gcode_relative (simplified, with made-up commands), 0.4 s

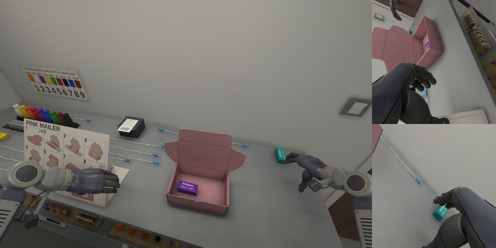R 562 -352 982, 25 7 -97, 93 25 26, 96, tips 15 -12 123, 21 101 126, 4 106 126, -13 107 122, -28 105 102. L 403 348 982, 42 7 -91, -17 99 0, 67, tips 15 -6 124, 21 -87 125, 4 -87 125, -12 -88 121, -27 -88 109. Base. Head 7 38. Camera 118 12 1534, 78 10 -61, 13 -99 0

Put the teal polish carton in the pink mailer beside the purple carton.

T1 G91 G1 X0.1 Y1.5 Z0.5 A0.0 B0.0 C0.0 S95.7
T2 G91 G1 X0.0 Y1.7 Z-0.6 A0.0 B0.0 C0.0 S66.5
M100 (base) -1.2 -10.5 2.9
